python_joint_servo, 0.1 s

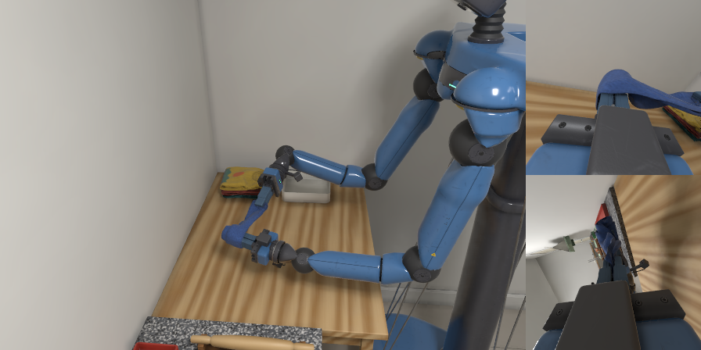R joints 1 18 92 63 -81 26, 610 -29 201, 31 87 -38, -13 -35 -93, 8. L joints -9 5 83 133 -12 -120, 671 91 155, 95 -30 10, -31 -93 21, 7. Torso joints 658. Base. Camera 422 1095 937, 13 -87 -48, -99 -13 -5
right.servo_j([0.017, 0.321, 1.605, 1.091, -1.420, 0.457])
right.gripper.move(0.008)
left.servo_j([-0.152, 0.085, 1.444, 2.316, -0.206, -2.096])
left.gripper.move(0.007)
torso.move(0.658)
base.move(0.000, 0.000, 0.000)

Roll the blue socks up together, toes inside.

right.servo_j([0.019, 0.324, 1.600, 1.092, -1.421, 0.454])
right.gripper.move(0.006)
left.servo_j([-0.160, 0.086, 1.437, 2.436, -0.199, -2.081])
left.gripper.move(0.006)
